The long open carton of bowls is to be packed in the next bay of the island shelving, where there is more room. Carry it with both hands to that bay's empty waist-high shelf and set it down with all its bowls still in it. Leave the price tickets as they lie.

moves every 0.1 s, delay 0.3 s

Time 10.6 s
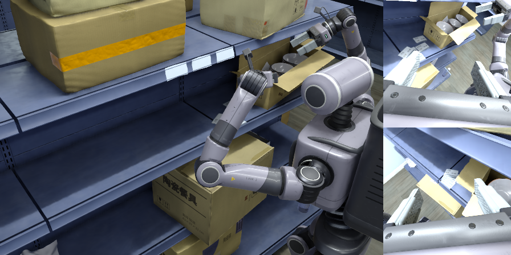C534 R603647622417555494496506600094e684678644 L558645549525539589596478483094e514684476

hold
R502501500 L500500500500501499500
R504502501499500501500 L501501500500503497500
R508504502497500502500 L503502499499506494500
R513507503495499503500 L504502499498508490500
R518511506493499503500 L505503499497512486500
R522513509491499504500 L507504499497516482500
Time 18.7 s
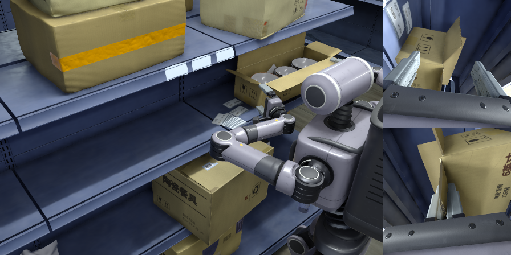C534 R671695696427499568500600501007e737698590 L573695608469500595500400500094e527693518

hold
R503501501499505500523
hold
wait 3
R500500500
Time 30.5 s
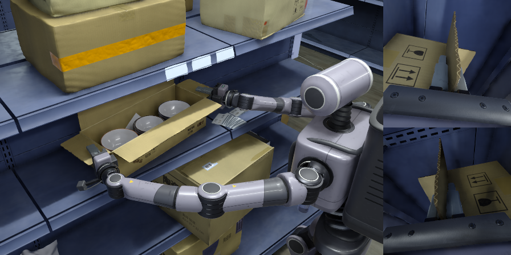C534 R506695621410499543499600500007e617720627 L415696519445498584498400496007e516695456

hold
hold
hold
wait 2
R502504498500500500518 L502504498499500500518
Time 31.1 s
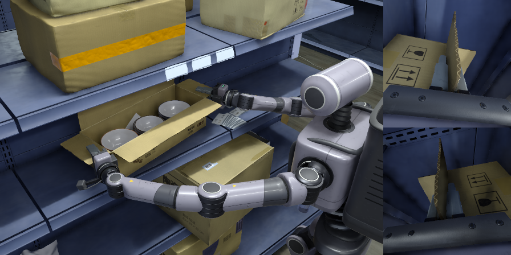C534 R506695621410499543499600500007e617719627 L415696519445499584499400498009e516694456

R508505496500500499500 L506503493498501501500
R515504492500500498507 L512502486497501501507
R523502486 L517501478
R531500480500500500510 L522500471500500500510
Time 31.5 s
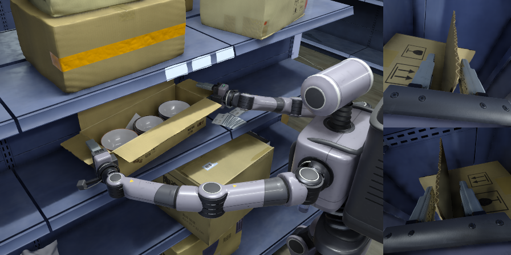C534 R506695621410498543498600500048e617720627 L416695519445499584499400498048e516694455

R537499477 L526500465
R540498476500500500509 L528499463500501500509
R540498475 L529499462
R540498475500501500510e506503503 L529499462500501500510
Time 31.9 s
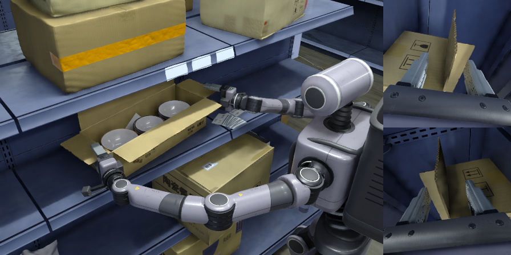C534 R516696615410500543500600500065e621723630 L422696510446500584499400500065e521694442

R541498474 L529499462
R538498476500500500508 L527499465500500500508
R534499479 L524499469
R526499484 L518499476
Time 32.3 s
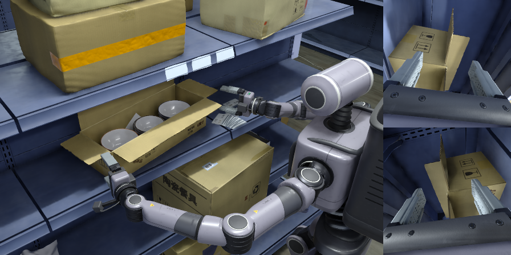C534 R535695603410500543499600500084e625726631 L436695491446500584500400500084e536696421

R518499489 L512500484500501500500
R509500494 L506500492
R503500498 L502499497
hold
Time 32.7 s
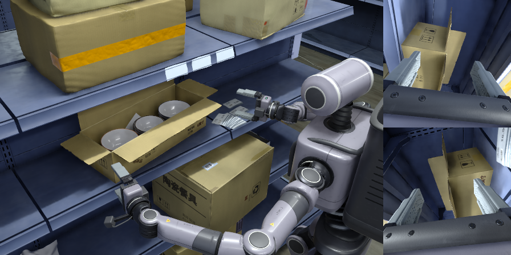C534 R547695596410500543499600500092e625727630 L444695480446500584500400500092e544698414

hold
hold
R500500500
hold
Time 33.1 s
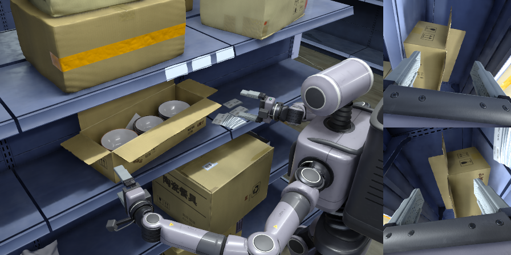C534 R550695594410500543499600500092e625728630 L446695478447500585500400500092e546698413

R500501501 L499501501
R500502502 L499502502
hold
hold
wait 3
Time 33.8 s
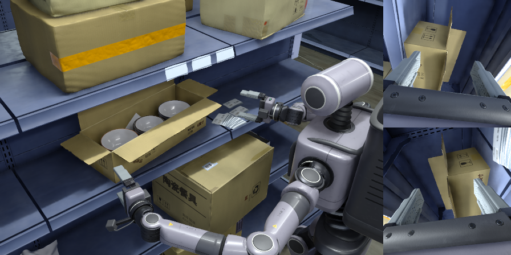C534 R550696595410500543500600500092e625728630 L446695478447500585500400500092e545698413

hold
hold
hold
hold
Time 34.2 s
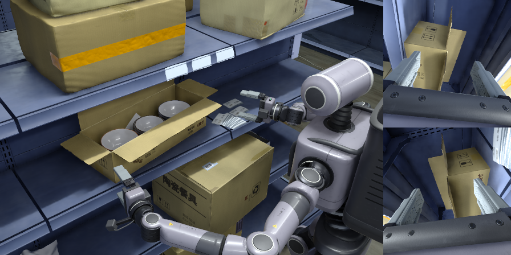C534 R550695595410500543500600500092e625728630 L446695478447500585500400500092e545698413

hold
hold
hold
hold
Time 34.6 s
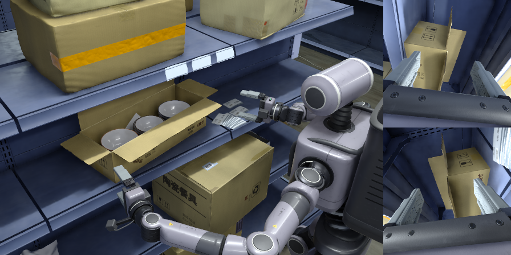C534 R550695595410500543500600500092e625728630 L446695478447500585500400500092e545698413

done
